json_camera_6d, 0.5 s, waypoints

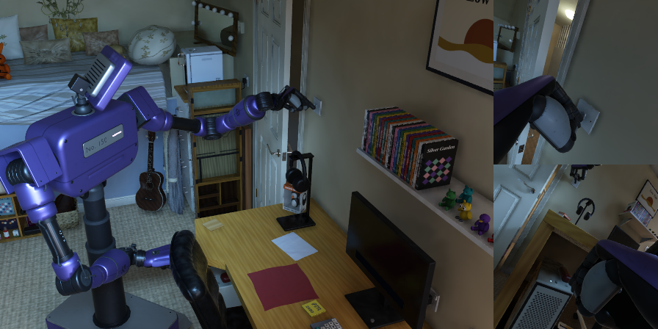R -336 558 2655, 62 61 50, 77 -59 -24, 0, tips 37 77 140, 31 82 217, 11 76 130, -17 70 116, -39 68 104. L 363 -321 2721, 86 40 32, -1 63 -77, 0, tips 37 -77 140, 31 -80 217, 11 -76 130, -18 -70 116, -39 -68 105. Camera 2245, 0 -90 -44
{"right": {"position": [-0.336, 0.558, 2.655], "rotation": [-0.146, -0.535, 0.832, 0.770, -0.589, -0.244], "gripper": 0.000, "thumb": [0.037, 0.077, 0.140], "index": [0.031, 0.082, 0.217], "middle": [0.011, 0.076, 0.130], "ring": [-0.017, 0.070, 0.116], "little": [-0.039, 0.068, 0.104]}, "left": {"position": [0.363, -0.321, 2.721], "rotation": [0.509, -0.663, -0.549, -0.010, 0.633, -0.774], "gripper": 0.000, "thumb": [0.037, -0.077, 0.140], "index": [0.031, -0.080, 0.217], "middle": [0.011, -0.076, 0.130], "ring": [-0.018, -0.070, 0.116], "little": [-0.039, -0.068, 0.105]}}

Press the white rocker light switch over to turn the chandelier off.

{"right": {"position": [-0.335, 0.559, 2.656], "rotation": [-0.146, -0.536, 0.831, 0.771, -0.588, -0.244], "gripper": 0.000, "thumb": [0.037, 0.077, 0.140], "index": [0.030, 0.084, 0.218], "middle": [0.011, 0.076, 0.130], "ring": [-0.017, 0.070, 0.116], "little": [-0.039, 0.068, 0.104]}, "left": {"position": [0.338, -0.316, 2.710], "rotation": [0.500, -0.667, -0.553, -0.011, 0.633, -0.774], "gripper": 0.000, "thumb": [0.037, -0.077, 0.141], "index": [0.030, -0.086, 0.219], "middle": [0.011, -0.076, 0.130], "ring": [-0.018, -0.070, 0.116], "little": [-0.039, -0.068, 0.105]}}
